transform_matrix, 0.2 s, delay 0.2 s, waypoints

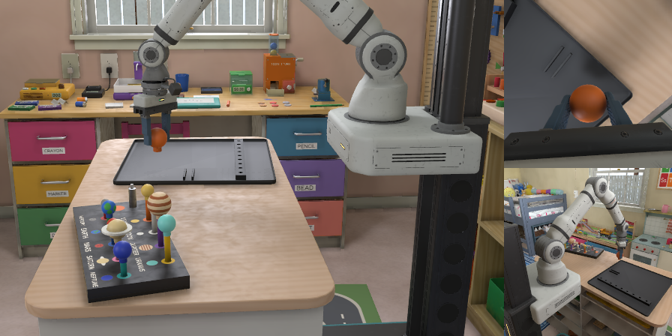R 625 -78 114, 0 -1 -100, 72 69 0, 52. Base. Camera 527 1598 553, -9 -95 -30, -100 9 1
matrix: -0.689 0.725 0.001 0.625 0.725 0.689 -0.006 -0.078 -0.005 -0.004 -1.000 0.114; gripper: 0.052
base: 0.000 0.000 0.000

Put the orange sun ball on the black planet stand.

matrix: -0.868 0.496 -0.005 0.643 0.496 0.868 -0.002 0.021 0.003 -0.004 -1.000 0.124; gripper: 0.043
